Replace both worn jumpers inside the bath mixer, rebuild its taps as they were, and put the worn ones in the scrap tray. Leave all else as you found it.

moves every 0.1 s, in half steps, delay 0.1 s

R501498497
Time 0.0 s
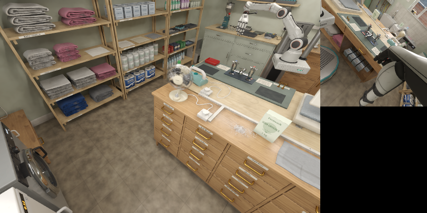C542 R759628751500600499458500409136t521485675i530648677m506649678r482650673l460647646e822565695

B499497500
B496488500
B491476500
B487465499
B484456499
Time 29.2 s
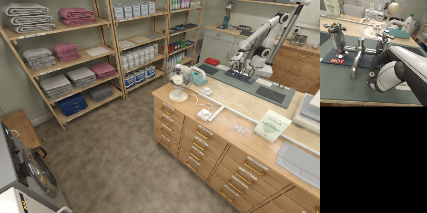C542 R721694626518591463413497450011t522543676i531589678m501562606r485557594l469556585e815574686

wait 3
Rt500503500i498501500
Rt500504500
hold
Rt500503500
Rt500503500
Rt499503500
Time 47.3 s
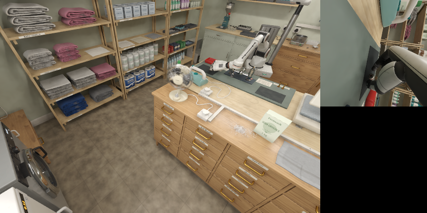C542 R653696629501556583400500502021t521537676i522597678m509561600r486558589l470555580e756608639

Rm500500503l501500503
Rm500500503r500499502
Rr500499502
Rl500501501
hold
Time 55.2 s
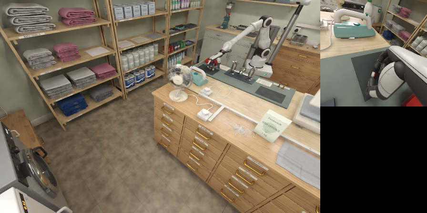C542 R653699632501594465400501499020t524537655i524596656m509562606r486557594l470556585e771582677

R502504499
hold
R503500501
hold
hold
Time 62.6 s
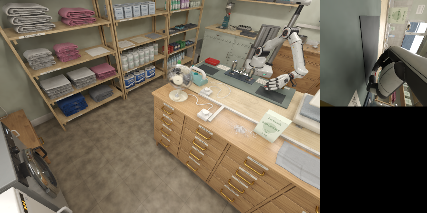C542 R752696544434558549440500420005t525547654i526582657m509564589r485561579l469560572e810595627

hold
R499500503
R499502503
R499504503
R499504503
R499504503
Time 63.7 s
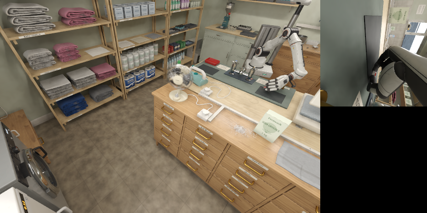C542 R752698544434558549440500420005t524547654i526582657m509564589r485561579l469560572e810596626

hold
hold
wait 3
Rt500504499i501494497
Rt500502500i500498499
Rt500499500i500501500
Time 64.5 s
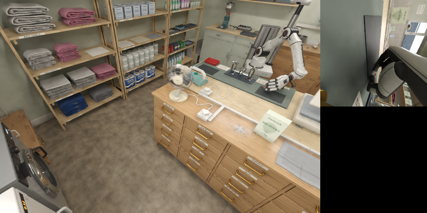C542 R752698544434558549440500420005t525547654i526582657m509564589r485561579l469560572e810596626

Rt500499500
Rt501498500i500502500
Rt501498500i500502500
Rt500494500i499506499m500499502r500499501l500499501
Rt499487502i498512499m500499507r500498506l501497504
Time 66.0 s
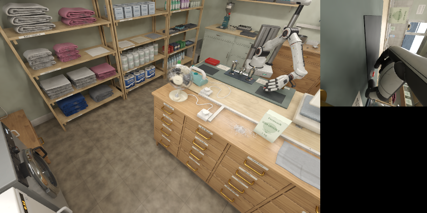C542 R752698544434558549440500420027t523533655i523600657m509562605r486557593l470556583e810596626

R499494503
R499488503498500496500l500500501
R499480503496500495500
R497466503493502492500
R494452507490506487500
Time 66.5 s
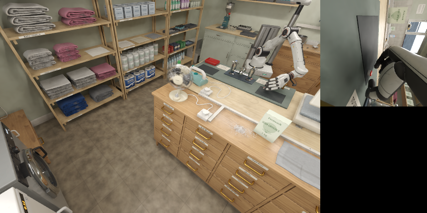C542 R752695544436560548440500420027t523533655i523600657m509562605r486557594l469556584e810594628

R489440511486508482500
R486434514483512479500
R485436517480516478500
R485440517480516478500
R483444518481516480500
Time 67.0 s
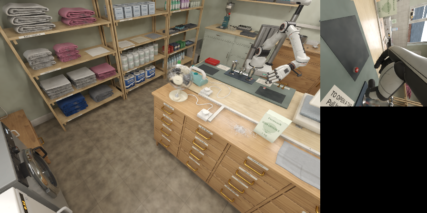C542 R750680547453577543432500427027t523533655i523600657m509562605r486557594l469556585e807586640

R482444520482518482500
R480448525482520482500
R479450532481522484500
R476454538481522486500
R478456541482522488500
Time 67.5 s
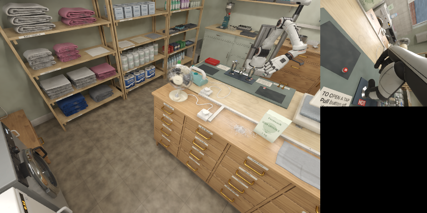C542 R746667553475591534419500441027t523533655i523600657m509562605r486557594l469556585e804580652

R477458544483524490500
R476458547483526490500
R476460547483526490500
R476460547482526492500
R476468547483524494500
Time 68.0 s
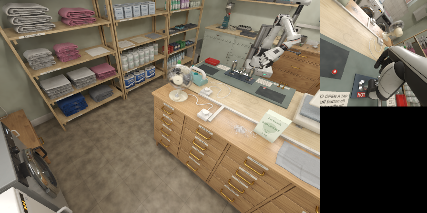C542 R741656564491598520408500461027t523533655i523600657m509562605r486557594l469556585e804576665

R476476547484526493500
R474488547485528495500
R473496545486528497500
R473500545488526498500
R474502543488526498500
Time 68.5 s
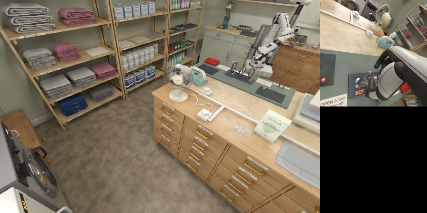C542 R734652575499600505401500486027t523533655i523600657m509562605r486557594l469556585e806574676

R482502531493518499500
R492500516498510501500
R496500506
hold
R501500502500500500500
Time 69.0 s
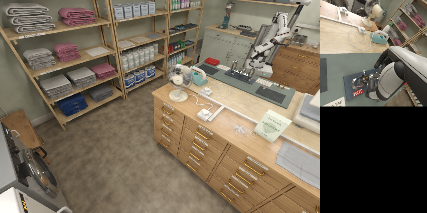C542 R731653581500600500400500498027t523533655i523600657m509562605r486557594l469556585e807574680

hold
hold
Rt500497504i499504506
Rt500486515i497518517
Rt500470522i498536520
Rt500461516i500540512
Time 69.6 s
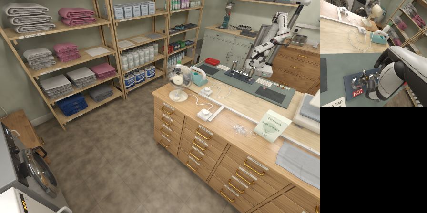C542 R731653581500600500400500498034t523529660i522607665m509562605r486557594l469556585e807574680

Rt500467506i501524503
Rt498482499i501511498
Rt498492498
hold
hold
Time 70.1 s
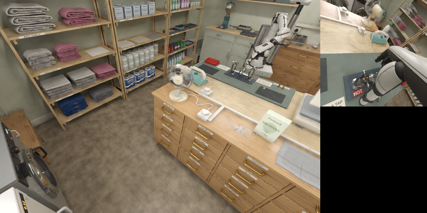C542 R731653581500600500400500498097t522486676i521647676m509562605r486557594l469556585e807574680

Rt500508501i500490502
Rt500514501i500484502
R498500501t500517501i500482501
Rt500513500i500487500
R501502502t500513500i500488500
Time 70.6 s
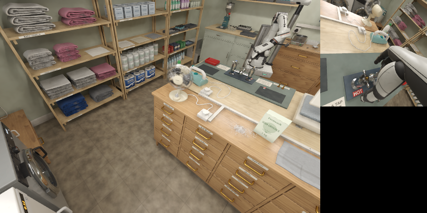C542 R731653581500600500400500498078t522498676i521632678m509562605r486557594l469556585e807574680

Rt500514500i500486500
R501502502t500514500i500487500
Rt500512500i500488500
R499502503t500511500i500488500
R499502503t500510500i500488500
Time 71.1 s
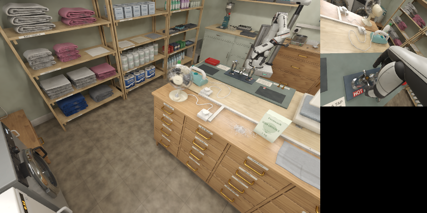C542 R731653581500600500400500498048t522518676i522612678m509562605r486557594l469556585e807574680

R500502500t500509500i500490500
R500502500t500509500i500496500
R501502502t500499500
R501502502t500503499i500495499m500500499r500501499l501500499
Rt500502500i500498500m499500500r500501500l501500500
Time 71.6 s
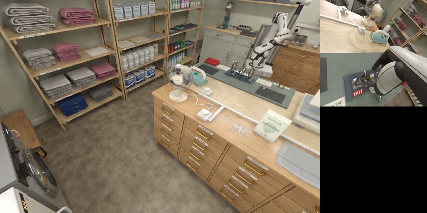C542 R731654581500600500400500498029t522531676i522600678m509562605r486557594l469556585e807574679

R501500502t500503500
R499502503t500506500i500496500m500500498r500500498l500500498
Rt499502500i499500500m500500501r500500501l500499500
Rt500503500i500497500m500500501r500500499
R501500502t500499500i500502500r500500501
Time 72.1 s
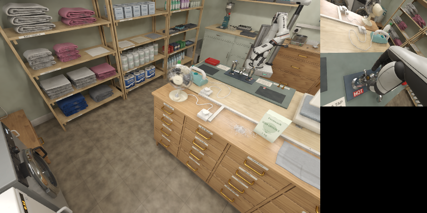C542 R731655581500600500400500498022t522535676i522596678m509562603r486557592l470556583e807574679

Ri500501500
Rr500500501
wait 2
R500508500500502500500t500504500i499496500
R500518500
R501528502500504500500i500496500
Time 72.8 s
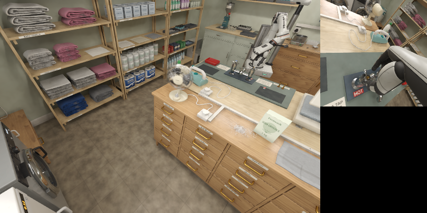C542 R731656581500600500400500498023t521535676i522598678m509562605r486557594l470555584e806574679

R501530502t500503500i500495500
R501526502498502501500i500495500
R501518502t500503500i500495500
R501510502500502500500t500503500i500495500
Ri500495500
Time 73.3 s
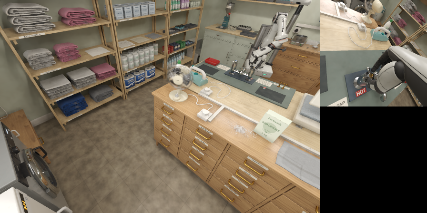C542 R731663581500600500400500501015t522540676i522591678m509562605r486557594l470555584e806574678

Rt499503500i500495500
Rt499503500i500494500
Rt500503501i501494500
Rt500501500i500497499
Rt501508498i501492497m500500497r500500497l501501498
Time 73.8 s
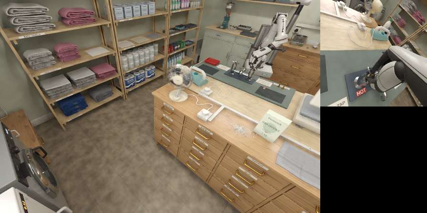C542 R731663581500600500400500501009t521543677i522585679m509562605r486557594l470555584e806574677

Rt502513496i502487495m500500495r500500496l501501496
Rt501515496i502486495r500500496
Rt501516496i502485495m500500495r500500496l501501496
Rm500500496r500500496l501501496
Rm500500496r500501496
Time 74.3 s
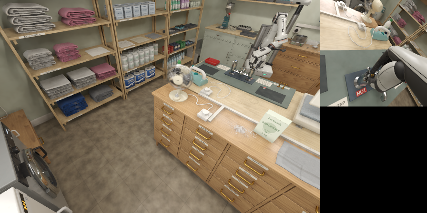C542 R731664581500600500400500501008t521544676i522584678m509562599r486557588l470556579e806574677

Rt502515496m500500496r500501496l500501497
Rm500500496r500501496l500501497
Rm500500496r499501496l500501497
Rm500500496r499501496l500501497
R500492500m500500496
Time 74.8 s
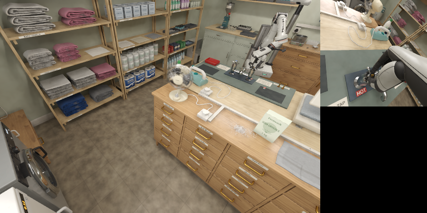C542 R731664581500600500400500501008t521544677i522584678m509563594r486558582l470558574e806574677

R500478500m500501496r500502498l500501498
R501462502
R501452502
R503452492r499502499
R505460476
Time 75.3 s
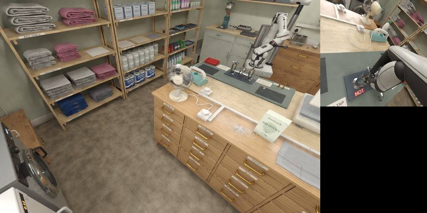C542 R731655580500600500400500501008t521544677i522584678m509564589r486560580l469559572e806574678

R508484456
R510514433
R511538420
R512550413
R512556413
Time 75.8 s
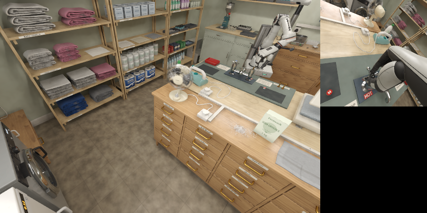C542 R733657564500600501400500502008t521544677i522584678m509564589r485561579l469559572e802576667

R514558412
R514560412
R514562412
R512562418
R513564419
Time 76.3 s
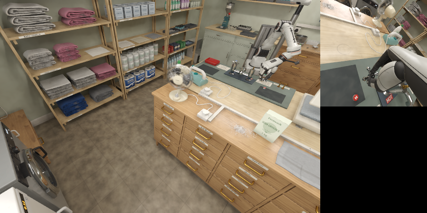C542 R737674539500600502400500502008t521544677i522584678m509564589r485561579l469559572e798585643

R510564429
R507562448
R502552469
R501536487
R499524498
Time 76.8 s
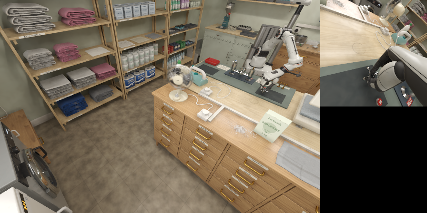C542 R739691524500600501400500502008t521544677i522584678m509564589r485561579l469559572e796597626

R499518503
R499512503
hold
hold
Rt502512497i502489497
Rt501504499i501496499
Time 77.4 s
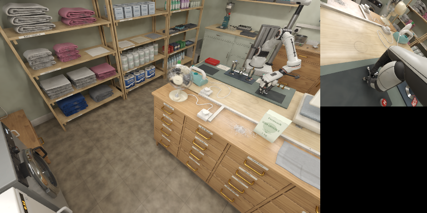C542 R739695524500600500400500501008t521544677i522584678m509564589r485561579l469559572e795598625

Rt500499500i500501500
R499496503
Rt500498500i500502500
R499492503t500498500i499502500
R499484503t500495500i499507500m500499502r500499502l500499502
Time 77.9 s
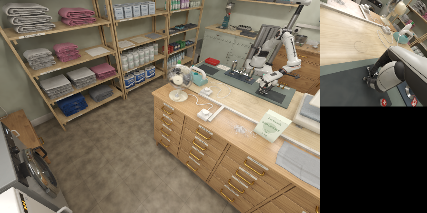C542 R739695524500600500400500501012t522542677i522586678m509564589r485561579l469559572e795598625

R500472504t500491500i499512500m500500503
R496456512t500494500m500498510r500497508l501497507
R490440523t500498500m500499506r500498505l501498504
R479432545500498500500m500499510r500498509l501498508
R471432566m500500507r500499507
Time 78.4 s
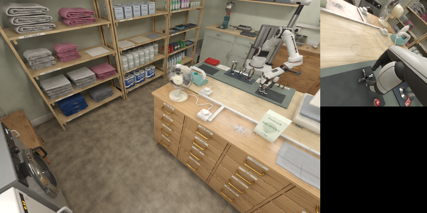C542 R738685526500600500400500501025t521534677i522598678m509562597r485558586l469556578e796595629

R462434578m500500507r500499506l501499505
R462440582500500500500
R463444584501500502500r500500501l501500502
R461444585r500500501
R461444585
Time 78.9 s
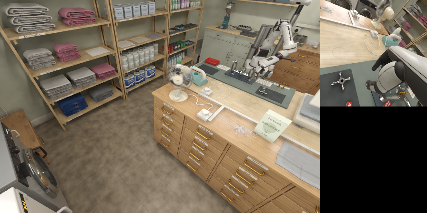C542 R729668546499600499400499500024t521535677i522599678m509561605r486557593l470555584e796582648

R461446585503500501500
R463450584
R463458584501498502500
R461476589502498504500
R457492595
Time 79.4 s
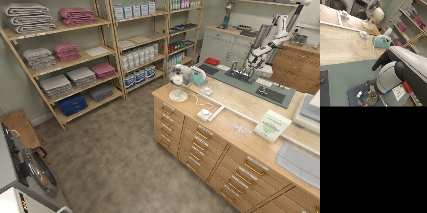C542 R718655569498600499400498499024t521535677i522599678m509561605r486557594l470555585e800576667

R457500595
R455500598501500502500
R457500595
R460502592502500504500
R462502582
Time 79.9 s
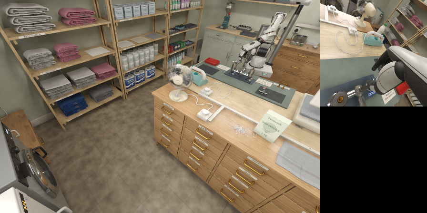C542 R706654596497600499400497498024t521535677i522599678m509561605r486557594l470555585e806574681

R471500566
R478500548502500504500
R487502531
R495500515
hold
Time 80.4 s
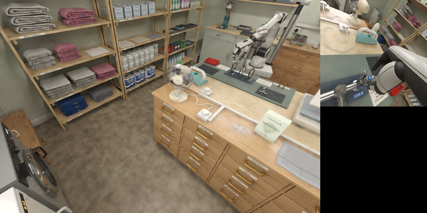C542 R699655612495600499400495497024t521535677i522599678m509561605r486557594l470555585e811573687

R500500500
hold
hold
hold
R503504501t500506500i500494500
R505512502
